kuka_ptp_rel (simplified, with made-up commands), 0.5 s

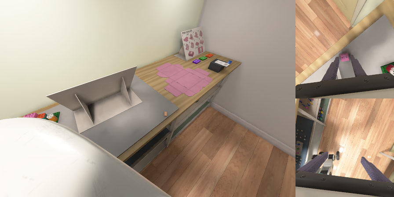R joints 115 79 -87 120 -71 111 -126, 331 -361 306, 0 0 -100, -16 -99 0, 128. L joints 90 140 -116 65 102 -67 -129, -131 730 38, 0 0 -100, 79 62 0, 44. Torso joints 394. Base. Head 30 46. Camera 140 40 565, 60 35 -72, 50 -87 0

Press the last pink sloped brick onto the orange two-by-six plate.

L: PTP_REL {A1 1.45, A2 -0.42, A3 -1.45, A4 -0.83, A5 -0.46, A6 0.80, A7 -0.14}
L: GRIP(3.9)
